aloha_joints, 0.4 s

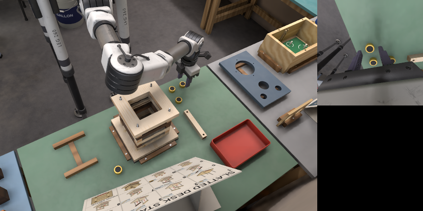R joints 17 96 -106 130 -96 74 23, 490 259 43, -1 0 -100, 100 -1 -1, 48. Torso joints 661. Base. Camera 980 -242 841, -45 34 -83, 53 84 6
[0.299, 1.674, -1.849, 2.268, -1.667, 1.288, 0.406, 0.43, 0.661, 0.000, 0.000, 0.000]

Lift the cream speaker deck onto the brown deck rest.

[0.452, 1.802, -1.611, 2.311, -1.420, 1.384, 0.277, 0.57, 0.661, 0.000, 0.000, 0.000]
